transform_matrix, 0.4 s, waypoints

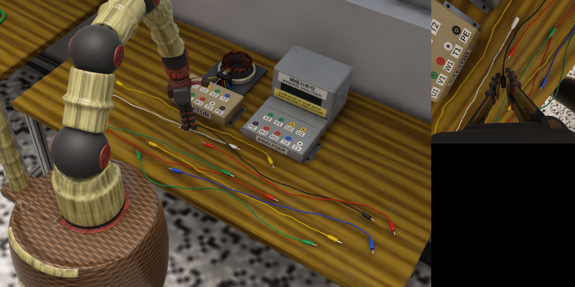R 602 113 79, 2 -16 -99, -81 -58 7, 10. Base. Camera -552 -735 1511, 57 37 -73, 55 -84 1
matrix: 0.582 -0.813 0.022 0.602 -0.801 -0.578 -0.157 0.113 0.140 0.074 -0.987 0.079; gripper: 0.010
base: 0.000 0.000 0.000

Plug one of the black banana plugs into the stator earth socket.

matrix: 0.621 -0.734 0.277 0.625 -0.534 -0.654 -0.536 0.103 0.574 0.185 -0.798 0.150; gripper: 0.000
